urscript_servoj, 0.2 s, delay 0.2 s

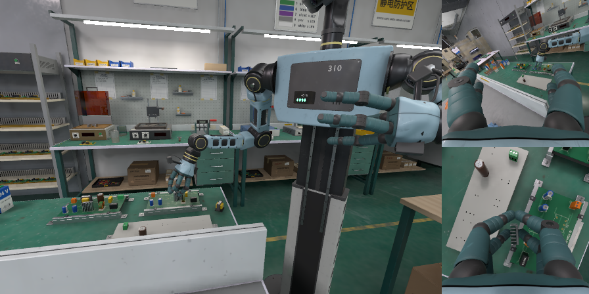R joints -28 6 30 117 21 -66 85, 341 -443 110, 46 -15 -87, -32 -95 0, 0, tips 19 -7 130, 19 6 130, -19 11 132, -19 -15 131. L joints 8 49 -8 119 128 -61 0, 404 100 453, 6 -100 -7, -90 -2 -43, 112, tips 19 66 131, 19 -66 131, -19 -66 131, -19 66 131. Torso joints 868. Base. Camera 826 175 500, -76 -60 -25, -62 78 2
servoj([-0.4928, 0.1005, 0.5306, 2.0486, 0.3703, -1.1466, 1.4791]) # right
rq_move(255) # right
set_thumb([0.019, -0.007, 0.130]) # right
set_index([0.019, 0.006, 0.130]) # right
set_middle([-0.019, 0.011, 0.132]) # right
set_ring([-0.019, -0.015, 0.131]) # right
servoj([0.1412, 0.8599, -0.1473, 2.0850, 2.2286, -1.0704, -0.0023]) # left
rq_move(0) # left
set_thumb([0.019, 0.066, 0.131]) # left
set_index([0.019, -0.066, 0.131]) # left
set_middle([-0.019, -0.066, 0.131]) # left
set_ring([-0.019, 0.066, 0.131]) # left
set_torso([0.868])
set_base([0.000, 0.000, 0.0000])

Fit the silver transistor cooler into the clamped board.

servoj([-0.3821, 0.0451, 0.6028, 1.9425, 0.1897, -1.1425, 1.6944]) # right
set_thumb([0.019, -0.004, 0.130]) # right
set_index([0.019, 0.002, 0.129]) # right
set_middle([-0.019, 0.004, 0.129]) # right
set_ring([-0.019, -0.009, 0.129]) # right
servoj([0.1426, 0.8605, -0.1468, 2.0859, 2.2292, -1.0702, -0.0003]) # left
